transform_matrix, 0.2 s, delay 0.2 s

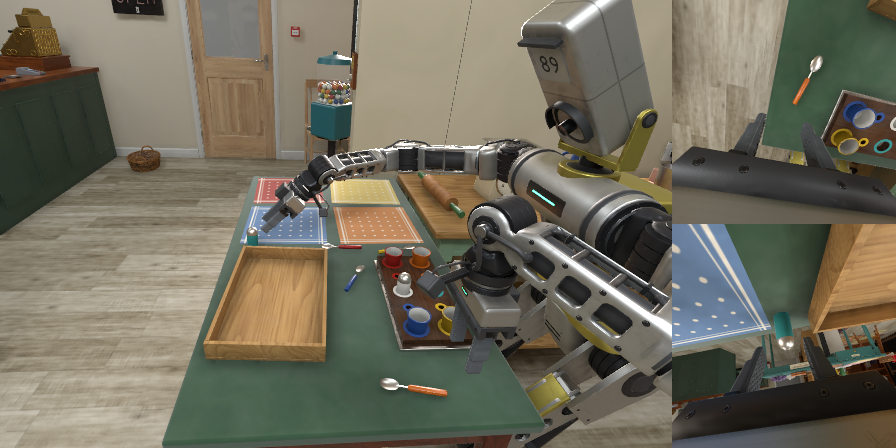R 683 -259 80, 71 3 -71, -5 100 0, 52. L 349 256 140, 0 0 -100, 0 -100 0, 50. Base. Camera 589 629 543, -9 -88 -46, -100 8 4
right matrix: -0.707 -0.046 0.706 0.683 -0.032 0.999 0.034 -0.259 -0.706 0.001 -0.708 0.080; gripper: 0.052
left matrix: 1.000 -0.004 0.000 0.349 -0.004 -1.000 0.001 0.256 0.000 -0.001 -1.000 0.140; gripper: 0.050
base: 0.000 0.000 0.000

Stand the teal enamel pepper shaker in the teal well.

right matrix: -0.707 -0.046 0.706 0.694 -0.032 0.999 0.034 -0.259 -0.707 0.001 -0.707 0.070
left matrix: 1.000 -0.004 0.000 0.349 -0.004 -1.000 0.000 0.256 0.000 0.000 -1.000 0.140
